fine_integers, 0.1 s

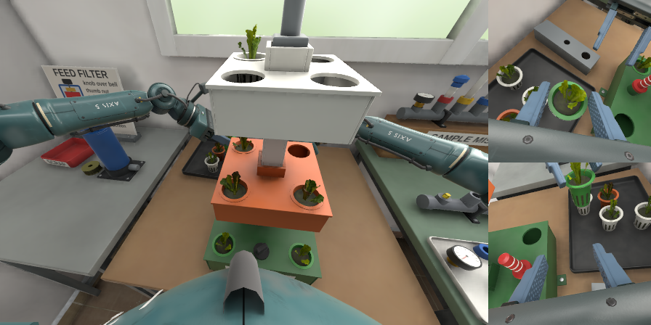R 511 -87 136, 6 81 -58, 100 -8 -1, 61. L 560 47 165, 17 -75 -65, -98 -22 -1, 52. Base. Head 0 42. Camera 113 0 465, 74 0 -67, 0 -100 0
51148,-8702,13639,-17312,-15861,-8817,6113,56031,4746,16452,19115,-15396,8932,5216,0,0,0,-17,7385

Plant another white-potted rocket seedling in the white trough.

54923,-4606,12938,-17540,-15723,-9030,6113,50440,3780,15744,17901,-16306,8452,5028,-13,-18,0,-17,7367
